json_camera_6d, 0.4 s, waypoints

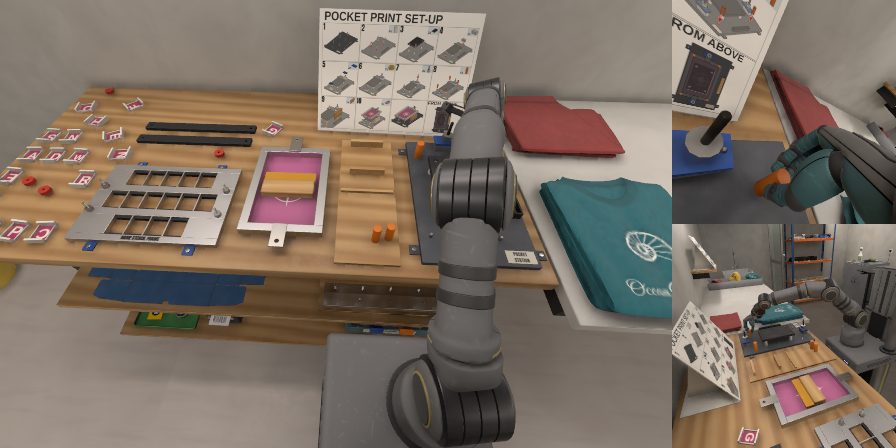R 368 -200 749, 3 56 83, 80 -51 32, 12, tips 12 26 105, 18 51 106, 3 51 105. Base. Head 3 54. Camera 542, 0 -58 -81
{"arm": {"position": [0.368, -0.200, 0.749], "rotation": [-0.603, -0.653, 0.458, 0.797, -0.514, 0.317], "gripper": 0.012, "thumb": [0.012, 0.026, 0.105], "index": [0.018, 0.051, 0.106], "middle": [0.003, 0.051, 0.105]}, "base": [0.000, 0.000, 0.000], "head": [0.051, 0.947]}

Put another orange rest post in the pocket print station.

{"arm": {"position": [0.369, -0.200, 0.749], "rotation": [-0.603, -0.653, 0.458, 0.797, -0.514, 0.317], "gripper": 0.024, "thumb": [0.012, 0.019, 0.105], "index": [0.018, 0.060, 0.106], "middle": [0.003, 0.059, 0.105]}, "base": [0.000, 0.000, 0.001], "head": [0.049, 0.943]}
